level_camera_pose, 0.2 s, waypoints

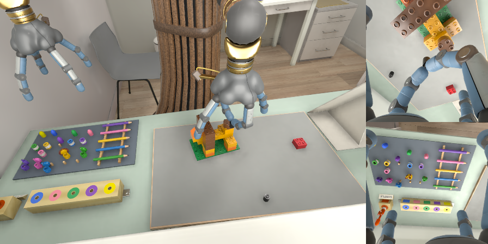R -438 326 566, 0 100 0, 83 0 -56, 195, tips 0 -110 179, 109 0 179, 0 109 179, -109 0 179. L 113 433 419, 0 100 -1, -38 1 92, 2, tips 0 11 163, 116 0 177, 0 -11 163, -115 0 177. Base. Camera 595, -6 71 70, 100 9 0
R390581392500600500583500444195t500500500i500500500m500500500r500500500 L528608355500600499462501592002t500500500i500500500m500500500r500500500 B500500500

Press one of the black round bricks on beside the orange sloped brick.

R391581392500600500583500444195 L516605356500600500458500591000t500494494m500511492
